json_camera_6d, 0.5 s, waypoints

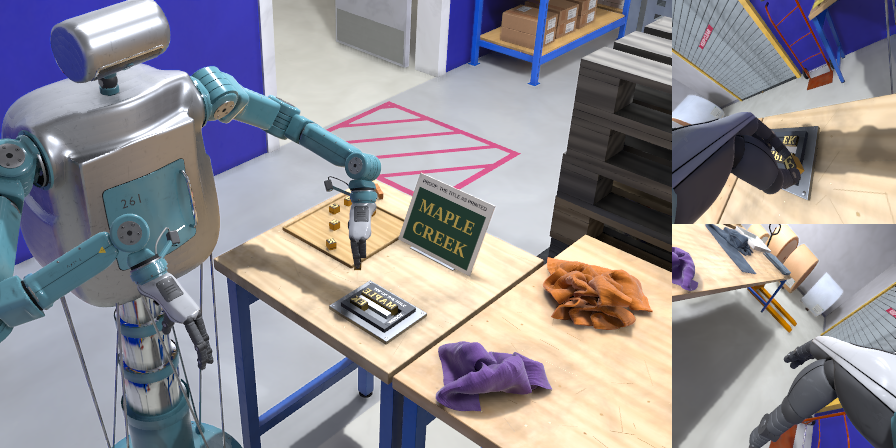R -267 213 1504, 1 84 54, 71 38 -60, 96, tips 15 -12 123, 21 106 124, 4 106 125. L 52 84 2039, 1 83 55, 0 -55 83, 9, tips 15 -31 124, 16 -64 125, 7 -45 63. Base. Camera 1274, -1 -84 -54
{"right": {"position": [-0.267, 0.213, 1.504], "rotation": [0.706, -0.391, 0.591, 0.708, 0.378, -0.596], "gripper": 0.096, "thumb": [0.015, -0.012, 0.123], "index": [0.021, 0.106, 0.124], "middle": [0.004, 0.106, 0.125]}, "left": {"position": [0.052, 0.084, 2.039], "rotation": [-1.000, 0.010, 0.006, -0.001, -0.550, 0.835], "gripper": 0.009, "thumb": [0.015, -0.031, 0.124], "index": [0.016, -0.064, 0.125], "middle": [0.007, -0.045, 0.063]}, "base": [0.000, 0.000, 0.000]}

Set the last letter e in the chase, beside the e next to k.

{"right": {"position": [-0.267, 0.213, 1.504], "rotation": [0.706, -0.392, 0.590, 0.708, 0.378, -0.596], "gripper": 0.096, "thumb": [0.015, -0.012, 0.123], "index": [0.021, 0.106, 0.124], "middle": [0.004, 0.106, 0.125]}, "left": {"position": [0.072, 0.145, 1.963], "rotation": [-0.799, -0.321, 0.508, 0.601, -0.445, 0.665], "gripper": 0.000, "thumb": [0.016, -0.041, 0.121], "index": [0.017, -0.055, 0.123], "middle": [0.007, -0.044, 0.063]}, "base": [0.000, 0.000, 0.000]}
